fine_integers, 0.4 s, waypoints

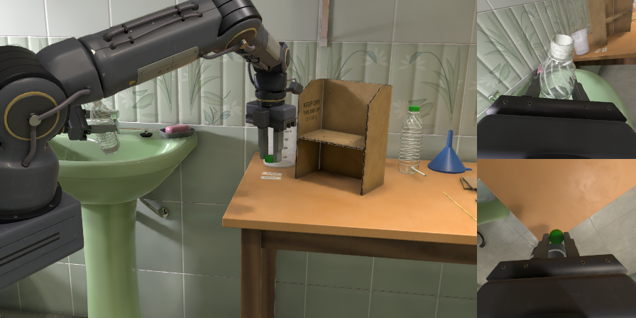R 649 -301 869, 5 0 -100, -22 -98 -1, 29. L 704 244 878, 85 -52 -9, -50 -74 -46, 52. Camera -398 -797 1191, 84 47 -28, 49 -87 1
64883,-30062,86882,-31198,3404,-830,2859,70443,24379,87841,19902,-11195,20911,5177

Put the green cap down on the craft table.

65242,-37247,79890,-31033,5041,-8,2177,70434,24400,87883,19878,-11202,20946,4887
